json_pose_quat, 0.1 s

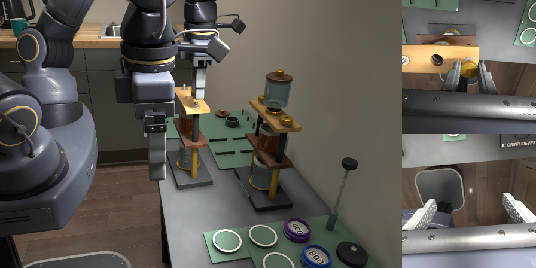R 303 -322 272, 0 0 -100, 0 -100 0, 110. L 428 -59 257, 0 0 -100, -1 -100 0, 27. Base. Camera 276 -710 503, 22 86 -47, 97 -22 4
{"right": {"position": [0.303, -0.322, 0.272], "rotation": [0.000, -1.000, 0.000, 0.001], "gripper": 0.110}, "left": {"position": [0.428, -0.059, 0.257], "rotation": [0.002, -1.000, 0.007, 0.001], "gripper": 0.027}, "base": [0.000, 0.000, 0.000]}

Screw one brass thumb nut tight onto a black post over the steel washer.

{"left": {"position": [0.427, -0.059, 0.244], "rotation": [0.000, -1.000, 0.007, 0.001], "gripper": 0.021}}
